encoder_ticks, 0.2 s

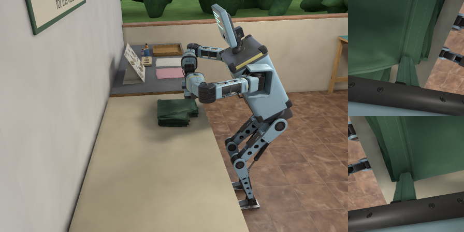R joints 124 33 -100 118 91 -78 -6, 422 -93 878, 0 7 -100, 100 1 0, 0. L joints 119 29 -94 116 89 -83 -1, 421 68 880, 0 -6 -100, -100 -4 0, 0. Torso joints 379. Base. Camera 619 1917 1764, -3 -89 -46, -100 5 -3
3461,2421,909,3387,3083,1164,1980,0,3404,2374,978,3366,3055,1107,2040,0,379,0,0,2048

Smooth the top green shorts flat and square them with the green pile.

3450,2421,904,3387,3070,1171,1981,0,3396,2374,972,3364,3045,1113,2041,0,379,0,0,2048
